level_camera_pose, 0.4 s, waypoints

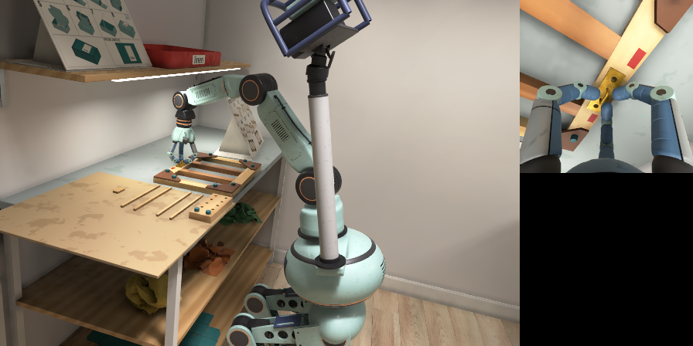R -259 506 1600, 0 100 -1, -97 0 26, 20, tips 0 -18 132, 15 9 132, -15 9 132. Base. Camera 534, 4 31 95, 99 -12 0
R435627650500600499403500526020t500500500i500500500m500500500 B500500500

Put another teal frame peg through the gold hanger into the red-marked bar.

R435620650500600499403500526020i500501500m499500500
